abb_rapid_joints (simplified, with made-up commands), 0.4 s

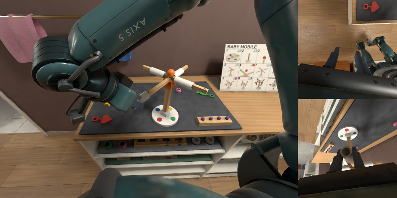R joints 136 3 -111 111 -68 95 -29, 360 -62 1082, 32 -52 -79, 85 53 0, 25. L joints 128 62 -98 105 -67 105 16, 402 293 1161, 8 -4 -100, -50 -87 0, 42. Torso joints 383. Base. Head -17 41. Camera 110 -25 1318, 72 -23 -66, -30 -95 0
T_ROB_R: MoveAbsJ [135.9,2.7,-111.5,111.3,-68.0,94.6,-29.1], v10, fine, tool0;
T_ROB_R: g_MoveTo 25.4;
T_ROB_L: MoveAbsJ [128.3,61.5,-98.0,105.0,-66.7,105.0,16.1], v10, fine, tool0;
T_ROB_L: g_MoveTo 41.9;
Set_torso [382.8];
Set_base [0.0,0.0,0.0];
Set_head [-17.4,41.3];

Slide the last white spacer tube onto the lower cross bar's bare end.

T_ROB_R: MoveAbsJ [135.7,3.8,-112.0,111.8,-68.7,94.5,-29.6], v20, fine, tool0;
T_ROB_R: g_MoveTo 0.0;
T_ROB_L: MoveAbsJ [128.3,61.5,-98.0,105.0,-66.7,105.0,16.2], v10, fine, tool0;
Set_base [0.1,-0.3,0.0];
